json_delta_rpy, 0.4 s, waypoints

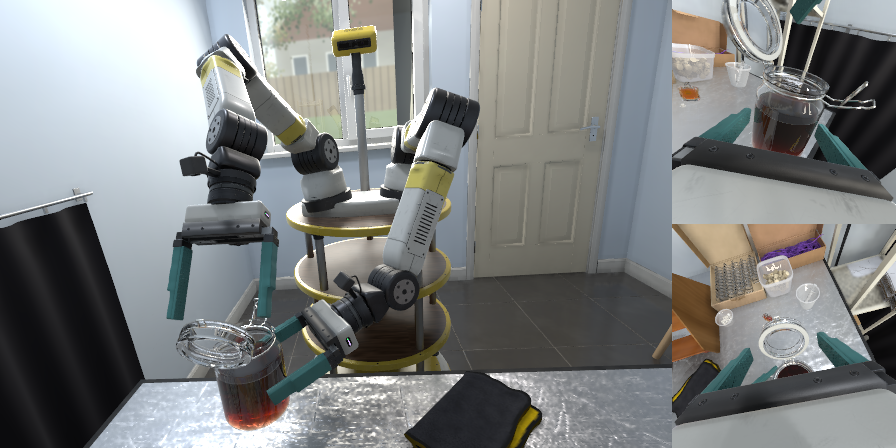R 818 -205 215, 60 -2 -80, -3 -100 0, 110. L 751 -183 64, 48 -83 -27, -86 -50 0, 110. Camera 1202 -7 432, -96 -9 -28, -6 99 -9

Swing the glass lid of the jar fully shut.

{"right": {"position": {"x": 24.0, "y": -0.8, "z": -31.8}, "rotation": {"roll": 0.0, "pitch": -0.2, "yaw": 0.0}}, "left": {"position": {"x": 14.4, "y": -25.7, "z": -4.8}, "rotation": {"roll": 0.1, "pitch": 0.1, "yaw": 0.2}, "grip": 0.64}}
